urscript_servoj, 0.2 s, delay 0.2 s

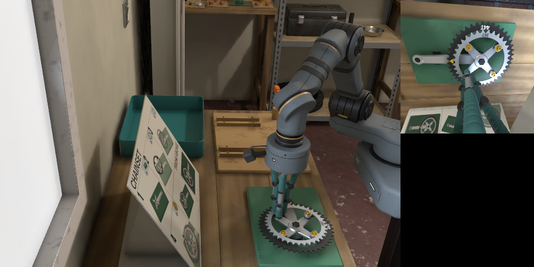R joints 38 -89 29 90 -20 72 168, 428 208 71, 0 0 -100, -69 73 0, 7. Torso joints 676. Base. Camera 652 1112 799, -2 -87 -49, -100 1 2
servoj([0.6613, -1.5566, 0.5021, 1.5717, -0.3506, 1.2558, 2.9301])
rq_move(241)
set_torso([0.676])
set_base([0.000, 0.000, 0.0000])

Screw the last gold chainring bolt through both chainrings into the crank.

servoj([0.6606, -1.5560, 0.5022, 1.5719, -0.3509, 1.2561, 2.9289])
rq_move(211)
